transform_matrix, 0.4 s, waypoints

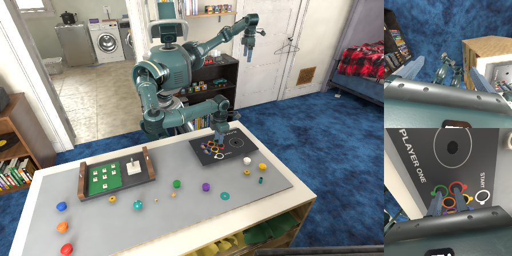R 445 -191 919, 0 2 -100, 79 -62 -1, 29. L 370 347 1172, 0 0 -100, 50 -86 0, 110. Base. Camera 761 -941 1573, -43 69 -58, 85 52 -2
right matrix: 0.618 0.786 0.001 0.445 0.786 -0.618 0.016 -0.191 0.013 -0.009 -1.000 0.919; gripper: 0.029
left matrix: 0.865 0.502 0.002 0.370 0.502 -0.865 -0.004 0.347 -0.001 0.004 -1.000 1.172; gripper: 0.110
base: 0.000 0.000 0.000

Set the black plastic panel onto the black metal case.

right matrix: 0.614 0.789 -0.003 0.447 0.789 -0.614 0.013 -0.192 0.008 -0.011 -1.000 0.901
left matrix: 0.865 0.502 0.002 0.370 0.502 -0.865 -0.004 0.347 0.000 0.004 -1.000 1.172
